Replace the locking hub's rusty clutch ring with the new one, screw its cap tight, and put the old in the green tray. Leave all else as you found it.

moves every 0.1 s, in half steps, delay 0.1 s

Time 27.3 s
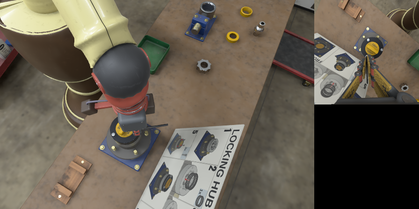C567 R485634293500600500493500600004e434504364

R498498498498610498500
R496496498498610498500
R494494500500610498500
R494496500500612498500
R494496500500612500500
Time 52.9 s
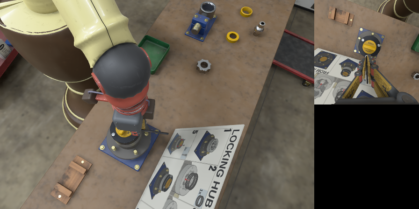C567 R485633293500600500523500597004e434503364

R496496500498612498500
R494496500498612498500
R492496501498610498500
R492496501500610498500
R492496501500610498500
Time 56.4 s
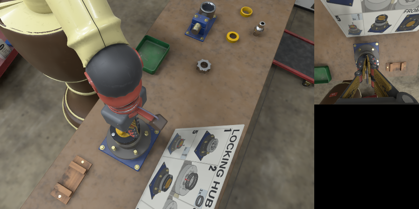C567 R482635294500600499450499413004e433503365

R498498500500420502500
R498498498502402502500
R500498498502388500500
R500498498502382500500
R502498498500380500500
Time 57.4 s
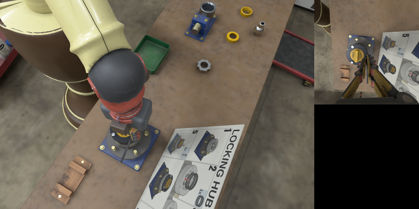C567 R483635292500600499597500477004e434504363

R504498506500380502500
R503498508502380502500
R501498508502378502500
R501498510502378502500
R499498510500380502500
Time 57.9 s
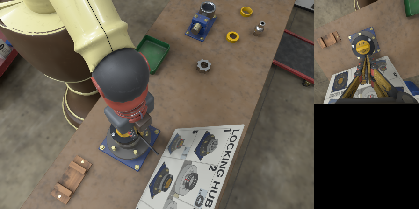C567 R485635292500600500564500577004e434504364

R497498510500380502500
R497498510502378502500
R495498510502378504500
R494498508500380502500
R494498508500380502500
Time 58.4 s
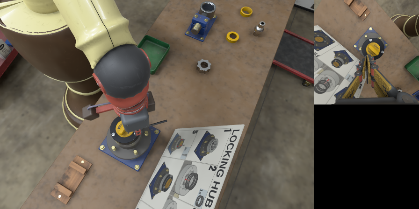C567 R485635294500600500459500591004e435504364

R492498505500380502500
R492498505500382502500
R492498503500400502500
R494496504500426502500
R496490502
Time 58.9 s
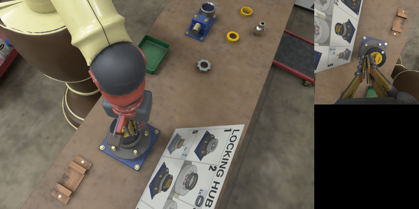C567 R484635295500600500401500510004e434503365

R498484502500500500500
R500484502498538500500
R502490502498568500500
R504496502500592500500
R506496500500604498500
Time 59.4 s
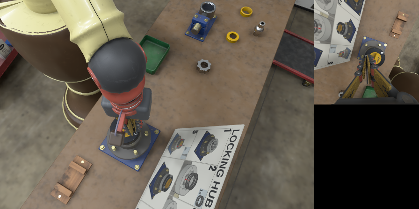C567 R483633295500600499402500520004e433502366

R504496498500610498500
R502496498500610498500
R500496498500610500500
R500496498498610500500
R500496496498610500500
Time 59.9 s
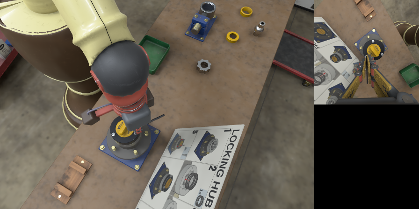C567 R485633294500600500463500593004e434503365

R498496496498610498500
R496496498500610498500
R496496498500610498500
R496496498500612498500
R494496500498612498500
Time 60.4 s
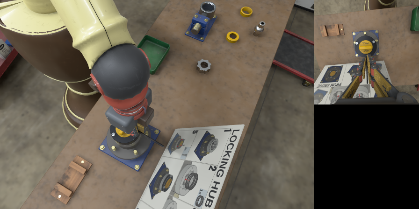C567 R485633293500600500559500581004e434504364

R494496502498610500500
R494496502500610500500
R494496502500610498500
R492496501498610498500
R492496505498610498500
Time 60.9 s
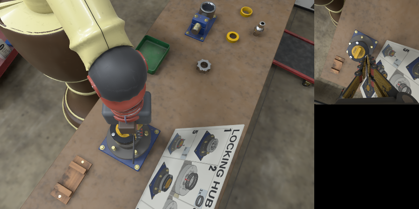C567 R483633292500600500600500492004e434504364

R494496508498610498500
R495496508500610500500
R497496508500610500500
R497498508500610498500
R497498508498610498500
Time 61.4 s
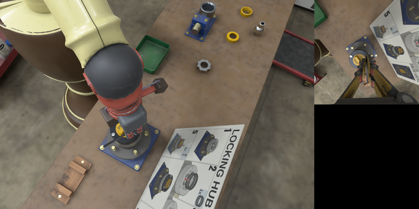C567 R482633293499600500546500411004e433503365

R497496508498604498500
R499494508500594500500
R500496506500572500500
R500498504500548500500
R500502504498526500500
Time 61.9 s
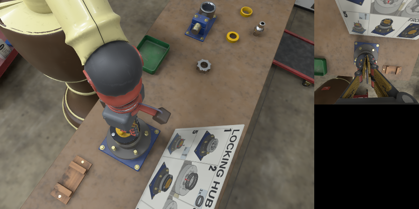C567 R482633294500600500461500408004e433503365

R500504504
R498504504
R498504502
hold
hold
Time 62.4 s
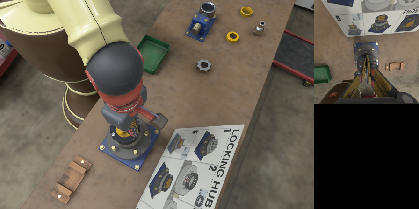C567 R482635294499600499451499413004e433503365

hold
R498498502500476500500
R498498502500448500500
R498498500502420500500
R498498498502402502500
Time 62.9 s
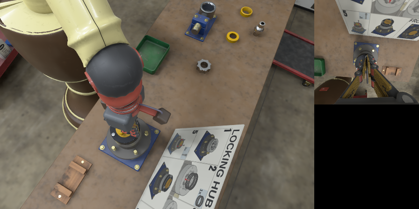C567 R482635294500600499474499403004e433503365

R500498498500392502500
R500498498500388500500
R500498498500386500500
R502498500502386502500
R504498500500386502500
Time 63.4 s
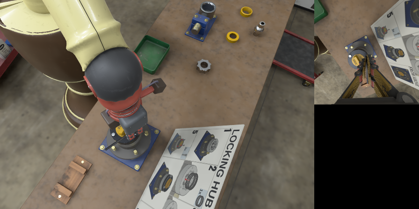C567 R482635292500600499568499426004e433504364

R504498502500386502500
R504498502502386502500
R504496504502386502500
R504496504502388502500
R504496506500388500500
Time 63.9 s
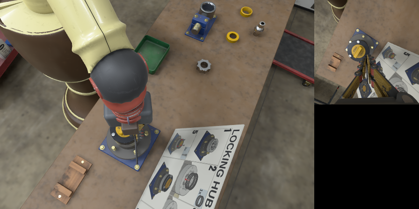C567 R484635292500600499598501522004e434504363

R503496508500386500500
R501496508502386502500
R501496508502386502500
R499496510502386502500
R497496510500386502500
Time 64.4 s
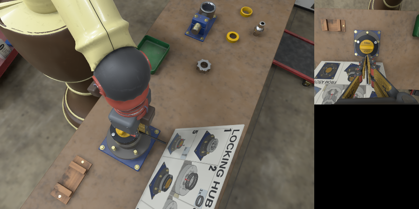C567 R485635293500600500530500595004e435504364

R497496510500388502500
R495496508500388502500
R495496508502386502500
R494496508502386502500
R494496506500390502500
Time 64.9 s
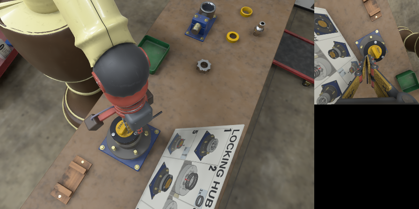C567 R485635295500600500433500574004e434504365

R494496506500406502500
R496496504500428502500
R498490504500464500500
R498482502500500500500
R500478502500538500500
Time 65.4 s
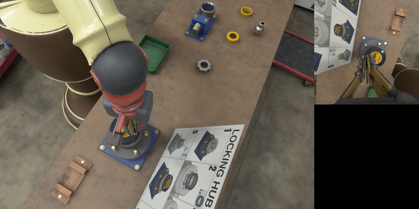C567 R484634295500600500402500521004e434503365

R502480500498568500500
R504482500498592498500
R504482500500606498500
R500488502500612498500
R498494504500614500500
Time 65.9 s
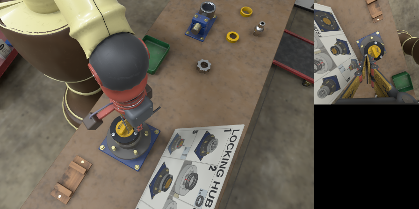C567 R485630295500600500443500582004e433502367

R494498508500614500500
R491496509498614498500
R487496513498614498500
R485494515500614498500
R485496515500614498500
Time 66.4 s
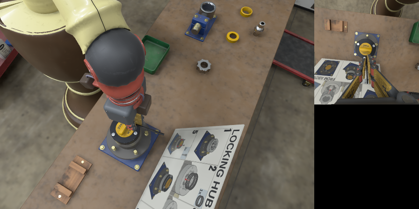C567 R483630296500600499542501591004e432501368

R483496517500614500500
R481498519500612500500
R481498521500612498500
R481496523500614498500
R483494523500614500500
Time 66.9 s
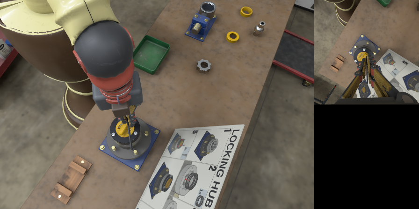C567 R478630300500600500600500509004e429499371

R483496523500614500500
R485496521498614500500
R487498519498614498500
R489498517500614498500
R491504515500614498500
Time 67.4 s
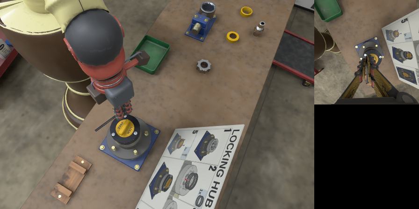C567 R474630305500600499557500418004e427496375

R493512514500612500500
R497514512500604500500
R501512508498594500500
R502510506498572498500
R500506506498550498500
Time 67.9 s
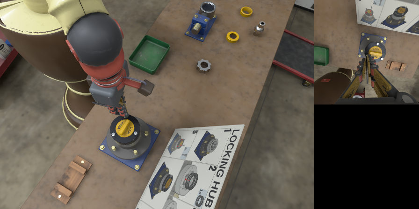C567 R474634307499600500468500405004e427497375

R498502504500526500500
hold
Re507494490
hold
hold
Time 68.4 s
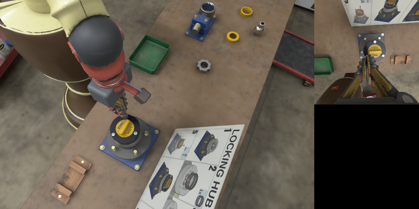C567 R474635308500600500453500412004e427497374

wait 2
R498498504
hold
R498500502
R498500502
R500502502
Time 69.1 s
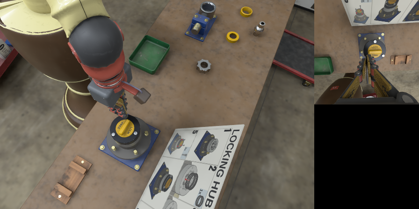C567 R473635308500600500453500412004e427497374

R500504504500502500500
hold
hold
R498498504500476500500
R498498502500448500500
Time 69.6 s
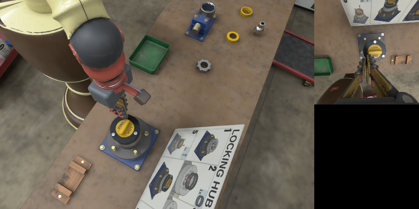C567 R473636308500600500454499411004e428497373

R498498500500420500500
R498498500502400500500
R500498498502386502500
R500498498500382502500
R502498500500380500500
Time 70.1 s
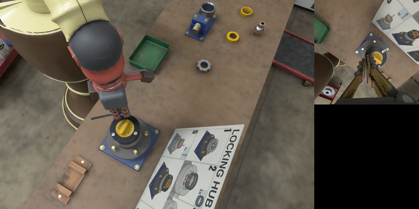C567 R473636306499600500535500406004e428498373

R502498500502378500500
R504498502502378502500
R504498504502378502500
R504498504502380502500
R504498506502380502500
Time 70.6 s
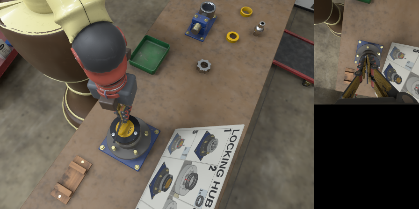C567 R475636305500600499599500489004e428498372

R503498508502378502500
R503498508502378502500
R501498510502380502500
R499498510502380502500
R499498512502378502500
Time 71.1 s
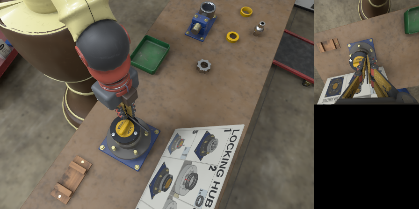C567 R476636306500600499554501584004e429498373

R497498512502378502500
R495498512502380504500
R495498510502380504500
R493498510502378504500
R493498510502378502500
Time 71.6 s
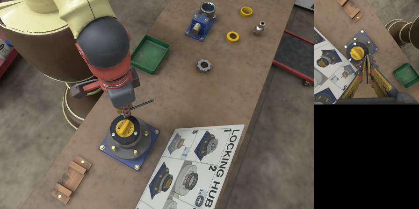C567 R476636308500600499449501586004e429498373

R492498507500380502500
R492498507500384502500
R492498505500402502500
R494496504500426502500
R496490504
